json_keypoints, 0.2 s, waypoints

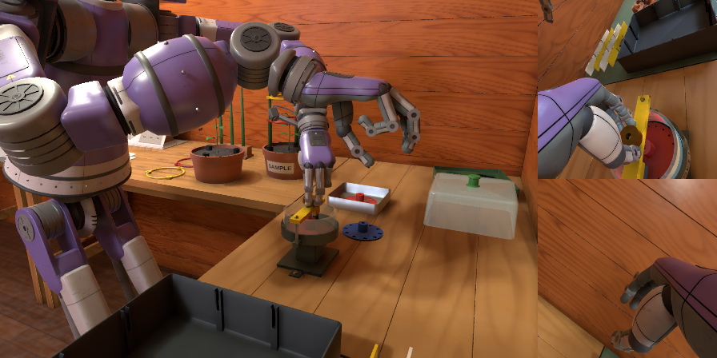R 666 -73 303, 46 9 -88, 87 17 47, 40, tips 15 20 124, 24 74 125, 6 74 125, -10 40 66. L 482 113 144, 0 0 -100, -55 83 0, 23, tips 15 -28 124, 24 -67 125, 6 -65 125, -10 -42 56. Base. Camera 779 -630 434, -45 84 -30, 88 47 -1
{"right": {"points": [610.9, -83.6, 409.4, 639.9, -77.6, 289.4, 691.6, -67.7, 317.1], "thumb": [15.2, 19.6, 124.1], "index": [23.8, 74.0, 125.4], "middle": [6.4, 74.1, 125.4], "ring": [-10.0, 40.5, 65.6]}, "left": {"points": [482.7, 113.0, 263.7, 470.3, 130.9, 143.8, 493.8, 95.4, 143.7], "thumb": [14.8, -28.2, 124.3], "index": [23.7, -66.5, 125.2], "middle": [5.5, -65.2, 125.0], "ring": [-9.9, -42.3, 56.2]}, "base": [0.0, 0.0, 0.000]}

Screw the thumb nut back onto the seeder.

{"right": {"points": [610.7, -83.5, 409.3, 639.6, -77.5, 289.3, 691.5, -67.5, 317.1], "thumb": [15.3, 19.3, 124.1], "ring": [-10.0, 40.3, 65.5]}, "left": {"points": [483.5, 113.3, 264.7, 478.8, 126.8, 144.8, 487.1, 100.5, 144.7], "thumb": [16.4, -48.9, 117.7], "index": [22.8, -56.1, 122.4], "middle": [5.5, -56.7, 121.8], "ring": [-9.9, -42.9, 55.4]}, "base": [-0.2, -0.1, 0.000]}
